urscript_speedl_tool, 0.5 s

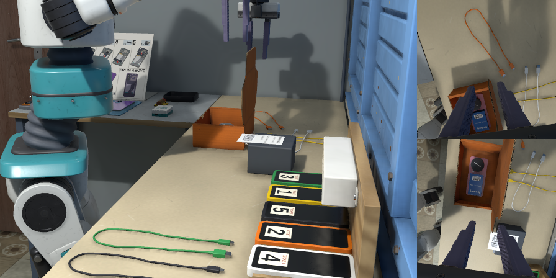R 75 121 1407, 2 100 1, 98 -2 -21, 40. L 160 201 1673, -1 100 0, 95 1 -30, 40. Base. Camera 441, 0 28 96, 100 0 0

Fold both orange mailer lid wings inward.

speedl(in_tool([-0.079, 0.052, 0.149, 0.02, -0.01, 0.00]), a=5) # right
rq_move(175) # right
speedl(in_tool([-0.036, 0.011, 0.019, 0.00, 0.01, -0.16]), a=5) # left
rq_move(176) # left
set_base([0.000, 0.000, 0.000])
